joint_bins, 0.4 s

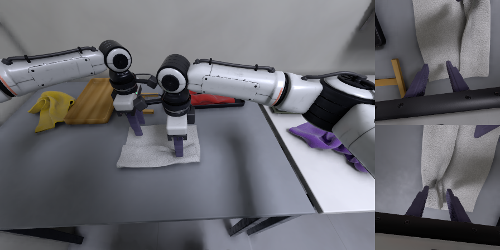R joints 84 8 -86 88 83 -93 -13, 434 26 47, 0 0 -100, 100 3 0, 46. L joints 90 34 -94 85 90 -86 -36, 521 174 44, 0 0 -100, -100 -3 0, 46. Torso joints 280. Base. Head 0 48. Camera 149 0 467, 67 0 -74, 0 -100 0

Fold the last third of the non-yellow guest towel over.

131 124 124 110 130 133 114 91 129 128 128 128 129 127 128 91 126 128 128 128 128 128
